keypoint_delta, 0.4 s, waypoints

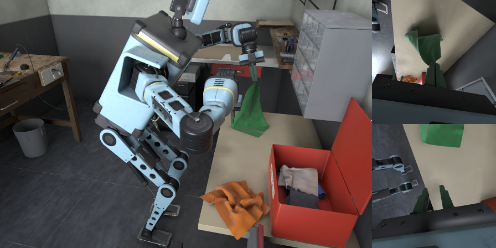R 175 539 1000, 13 97 23, 95 -5 -32, 28. L 327 443 1236, 19 88 -43, 97 -23 -4, 1. Base. Camera 672, 0 49 87, 100 0 0

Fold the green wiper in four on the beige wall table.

R504504496492497519515496510 L500494501508499501499501499 B500500500
